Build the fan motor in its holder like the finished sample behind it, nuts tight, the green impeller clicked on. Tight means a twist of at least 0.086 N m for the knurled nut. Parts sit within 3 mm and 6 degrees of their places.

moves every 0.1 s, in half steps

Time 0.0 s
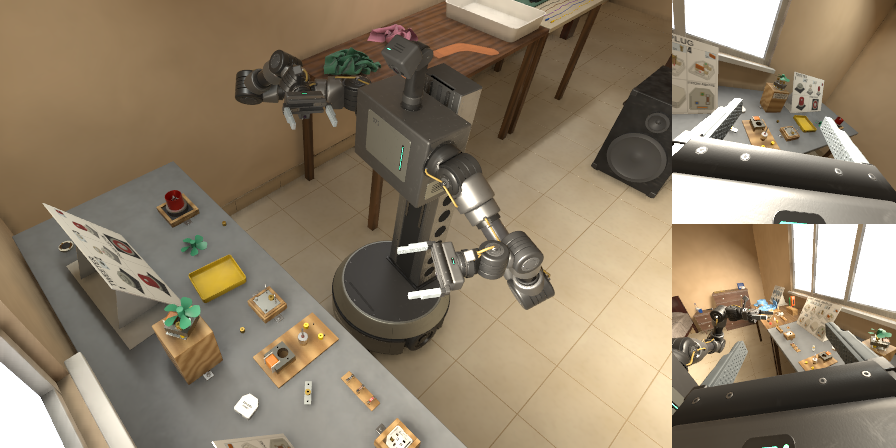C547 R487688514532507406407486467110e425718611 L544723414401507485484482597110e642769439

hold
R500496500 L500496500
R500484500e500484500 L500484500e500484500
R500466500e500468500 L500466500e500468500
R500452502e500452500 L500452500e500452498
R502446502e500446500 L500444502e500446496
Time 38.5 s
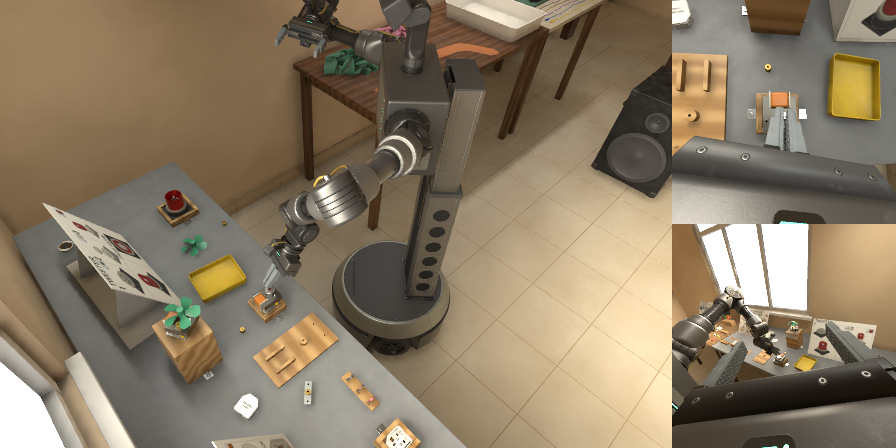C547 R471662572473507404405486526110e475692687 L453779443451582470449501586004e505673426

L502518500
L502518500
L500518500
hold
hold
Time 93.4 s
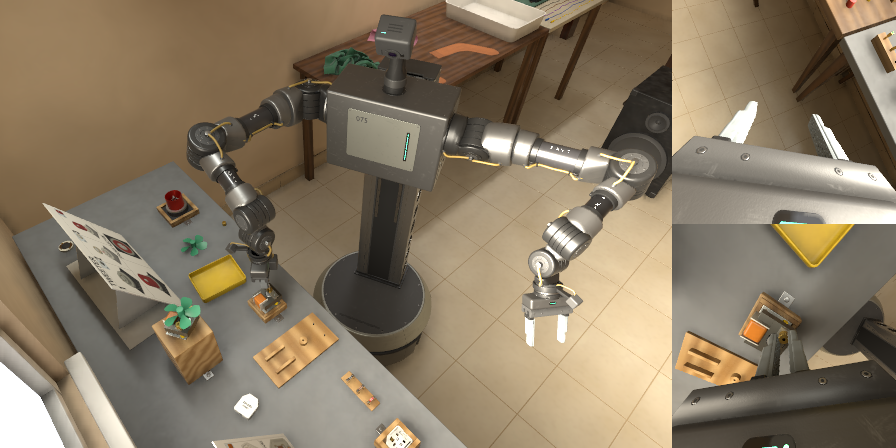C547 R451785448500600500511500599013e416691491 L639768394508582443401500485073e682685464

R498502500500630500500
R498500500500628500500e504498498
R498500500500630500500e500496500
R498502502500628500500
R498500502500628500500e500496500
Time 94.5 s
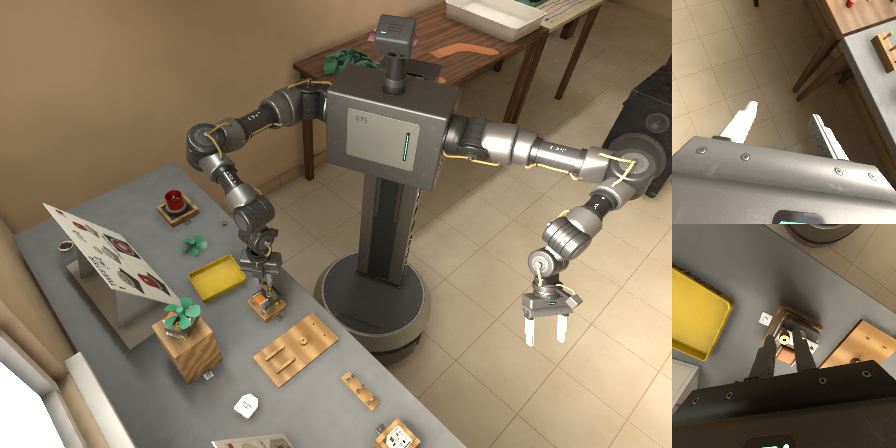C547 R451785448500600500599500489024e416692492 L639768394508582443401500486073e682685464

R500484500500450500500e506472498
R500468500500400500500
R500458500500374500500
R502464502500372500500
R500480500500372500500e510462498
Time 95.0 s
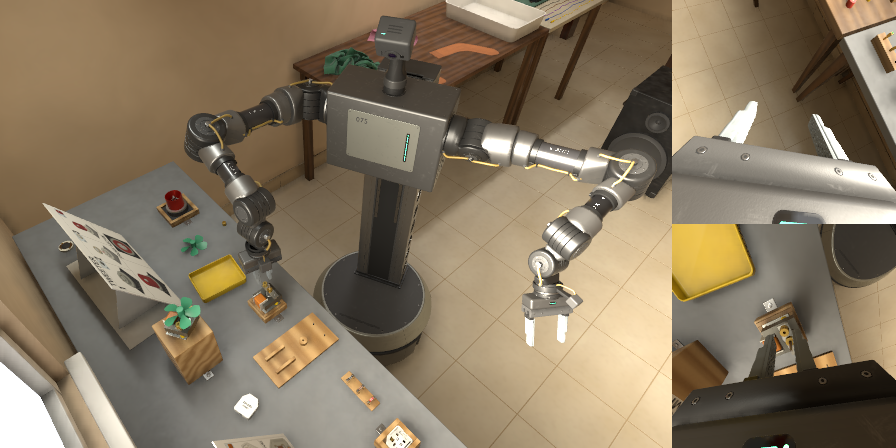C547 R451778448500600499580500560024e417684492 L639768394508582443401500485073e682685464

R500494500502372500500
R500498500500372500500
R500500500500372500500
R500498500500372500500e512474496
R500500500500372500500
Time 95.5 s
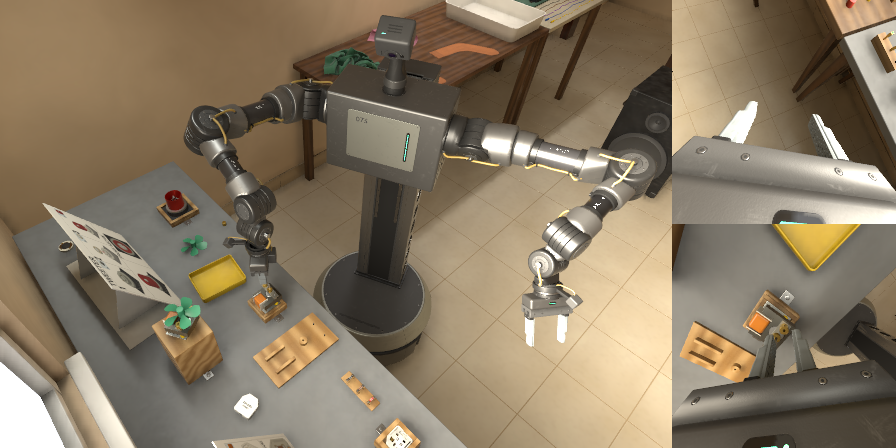C547 R451777448500600500483500598024e419678491 L639768394508582443401500485073e682685464

R500498500500372500500
R500500502500372500500e502494500
R500500500500372500500
R498500500500372500500e496504502
R498500500500372500500
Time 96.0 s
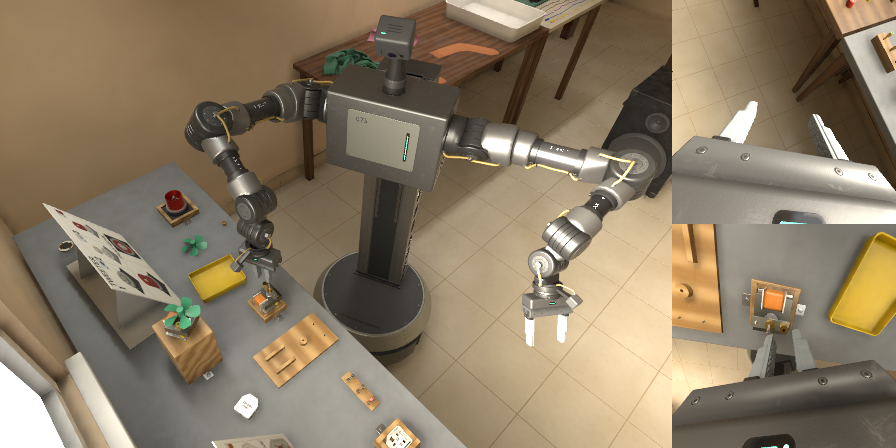C547 R451777448500600500408500539024e421675491 L639768394508582443401500485073e682685464

R500500500500372500500e498500502
R500500500500372500500
R500502500500372500500e502496500
R500514500500372500500e498510498
R500528500500370498500e496522496
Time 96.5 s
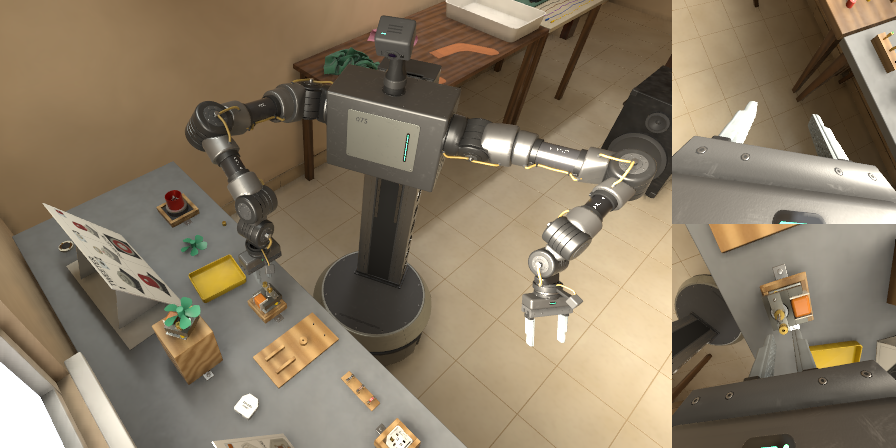C547 R451778448499600500431500427024e421675490 L639768394508582443401500485073e682685464

R498536500500372498500e496532494
R500536500500380500476e500526492
R500524502500420500500
hold
R500500500500494500500
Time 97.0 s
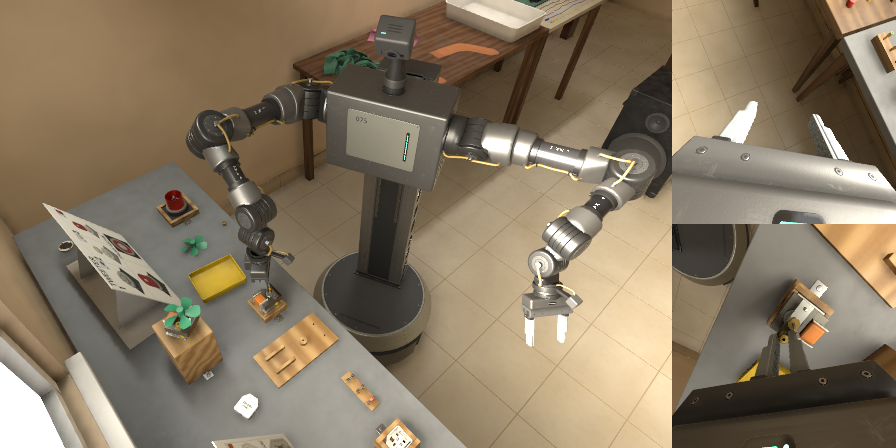C547 R451785448500600500503500400014e421680489 L639768394508582443401500485073e682685464

R500500500500508500500
R500500500500548500500
R500500500500592500500
R500500500500618500500
R500500500500622500500
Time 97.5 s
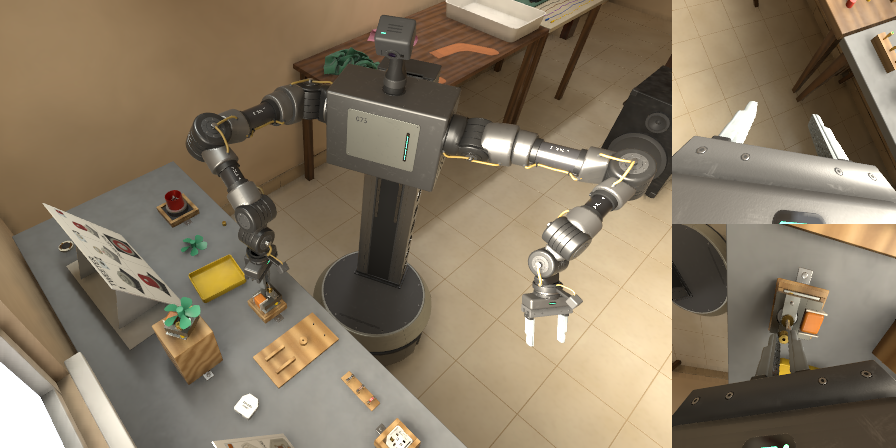C547 R451785448500600500454500411013e419683490 L639768394508582443401500486073e682685464

R500500500500624500500
R500500500500624500500e490518506
R500500500500624500500
R500500500500624502500
R498500498500624502500
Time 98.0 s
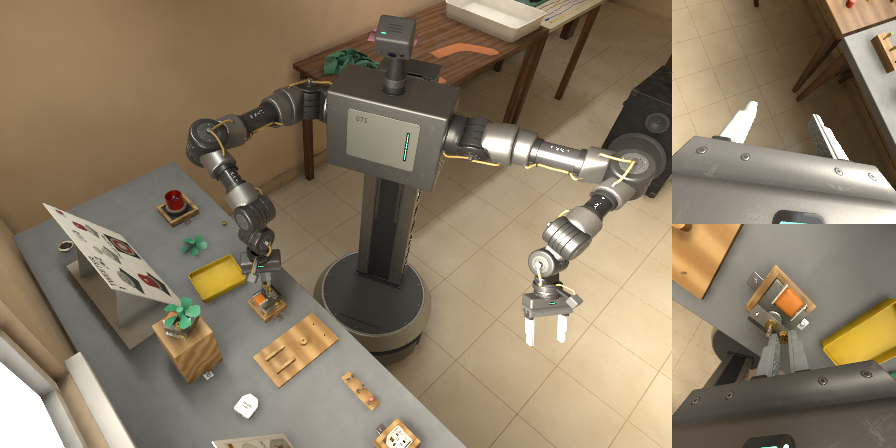C547 R451785448500600500400500497013e417689491 L639768394508582443401500485073e682685464

R498500498500624500500
R498500500498624500500e496508504
R498500500500626502500e500492500
R498500500500626502500
R498500500500624500500e500500500
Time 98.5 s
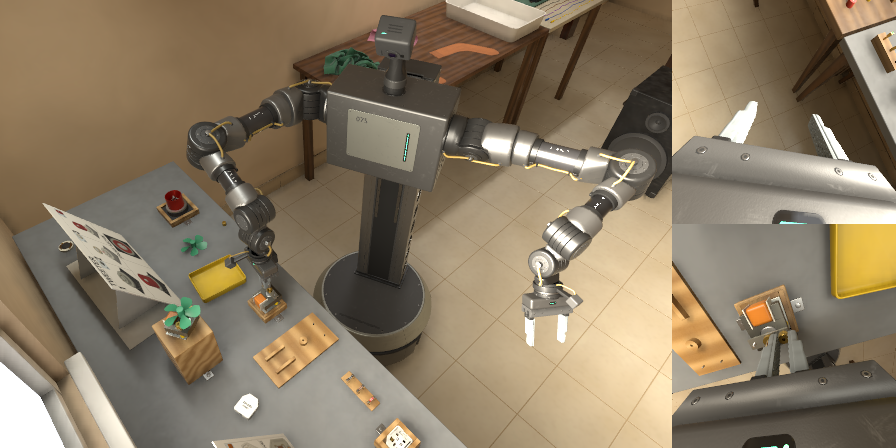C547 R451785448500600500449500586013e416691491 L639768394508582443401500485073e682685464

R498500500500624500500e500496500
R498500500500624500500
R498500500500626502500e502498498
R498500500500624500500
R498500500500622500500e500496500
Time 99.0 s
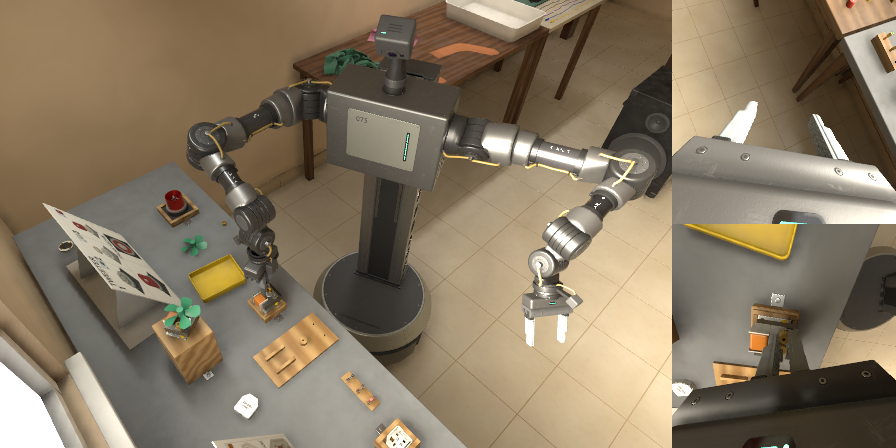C547 R451785448500600500542500591013e416691491 L639768394508582443401500485073e682685464

R498500502500616500500e504492498
R498500502500580500500
hold
hold
hold
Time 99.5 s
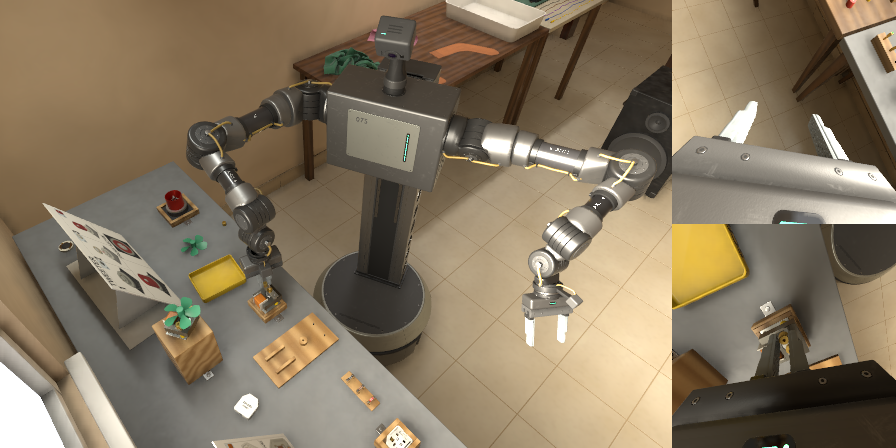C547 R451785448500600500588500547014e416691492 L639768394508582443401500485073e682685464

R498500500500534500500
R498500500500566500500
R500500498500586500500e502498498
R498500498500580500500e508488494
R498500500500554500500
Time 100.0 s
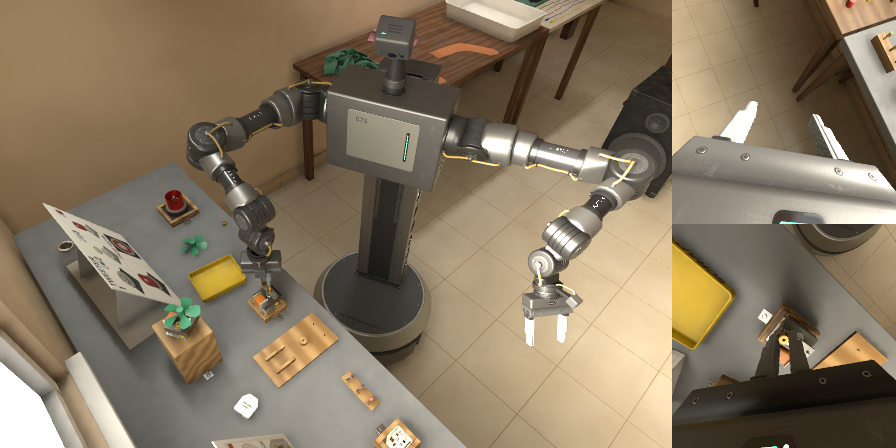C547 R451785448500600500600500499014e416691491 L639768395508582443401500485073e682685464

R498500500500522500500
hold
hold
R498500500500500500511
hold
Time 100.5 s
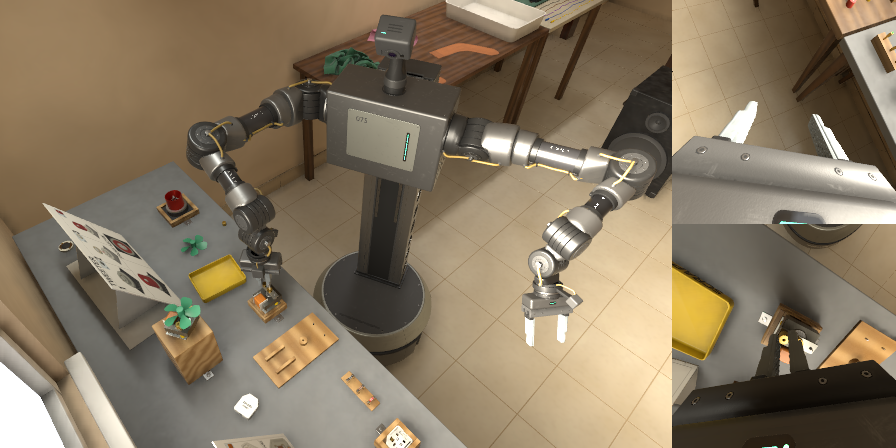C547 R451785448500600500599500490017e416691491 L639768394508582443401500485073e682685464

hold
hold
hold
hold
R500478502
R496458510500496500510
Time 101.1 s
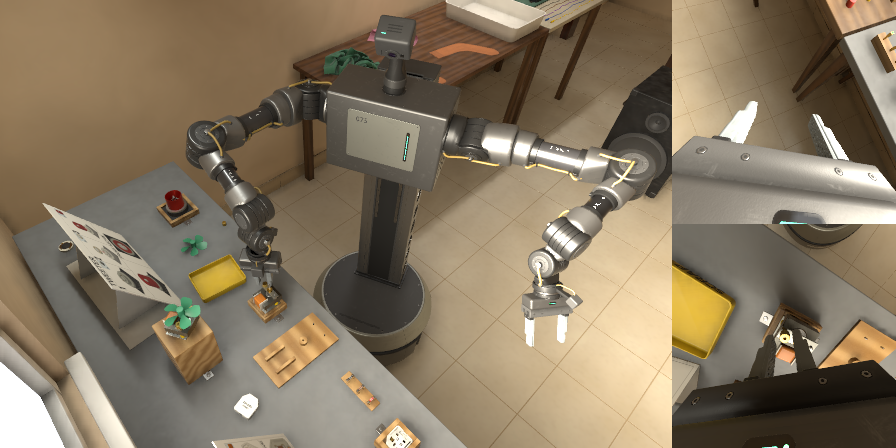C547 R451784448500600500599500490024e416690492 L639768394508582443401500485073e682685464

R479458535500480500500
R460478567500464500500
R448496587500454500500
R445508593500452500500
R445514591502452500500e446500577
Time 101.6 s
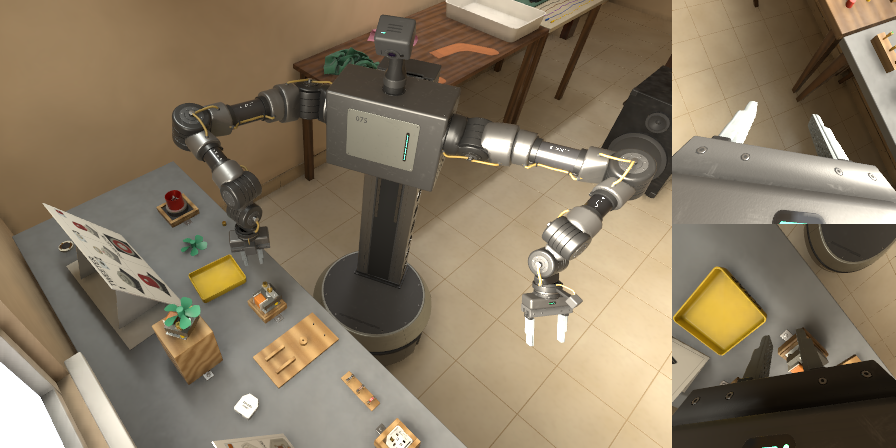C547 R440779466500600499597500523034e404686505 L639768395508582443401500486073e682685464

R447516589502452500500e452500579
R447514589500450500500e456502583
R447514591500450500500
R445514589500452500500
R445518591502452500500
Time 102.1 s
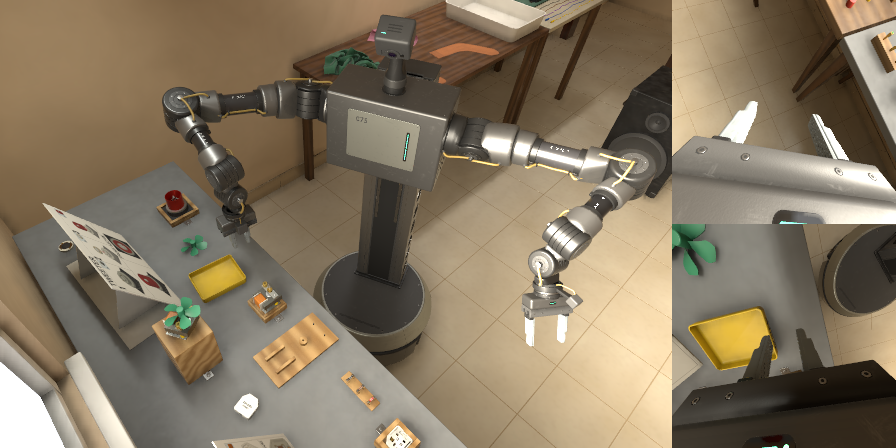C547 R426783488500600500579500561034e392687527 L639768395508582443401500486073e682685464

R447516591502452500500
R449514589500450500500
R447514591500450500500
R445514591500450500500
R445514591500452502500
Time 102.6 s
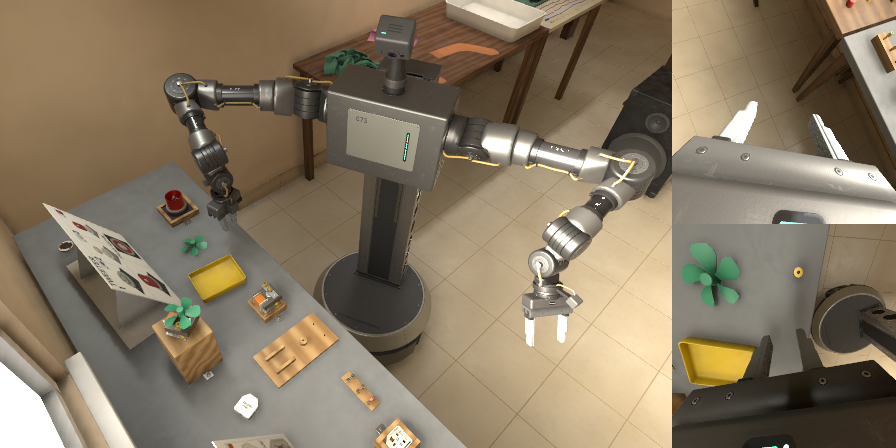C547 R413787510501600500547500588034e386692555 L639768394508582443401500486073e682685464

R450516587500452502500
R454522577502458502500
R462526561502466500500
R477526539500478500500
R489522518500490500500
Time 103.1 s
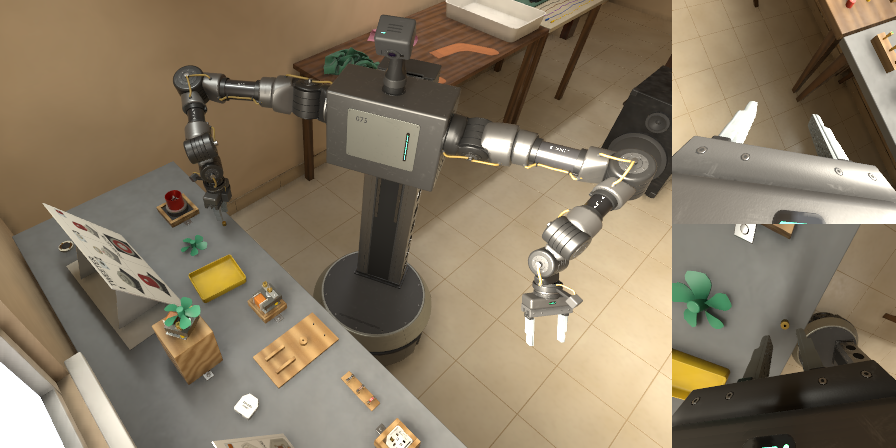C547 R404792525500600500520500598034e387697576 L639768395508582443401500485073e682685464

R496514506
R500506500
R500502500
hold
hold
R500520500
